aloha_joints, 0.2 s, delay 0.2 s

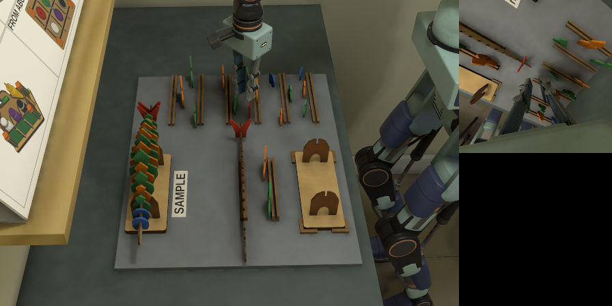R joints -6 35 -4 103 3 41 -39, 529 23 137, 1 -1 -100, 65 -76 2, 20. Torso joints 403. Base. Camera 672 1150 1097, -6 -69 -72, -99 10 -1
[-0.105, 0.613, -0.069, 1.794, 0.047, 0.723, -0.689, 0.14, 0.403, 0.000, 0.000, 0.000]

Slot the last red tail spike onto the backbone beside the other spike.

[0.006, 0.601, 0.013, 1.818, -0.013, 0.715, -0.991, 0.14, 0.403, 0.000, 0.000, 0.000]
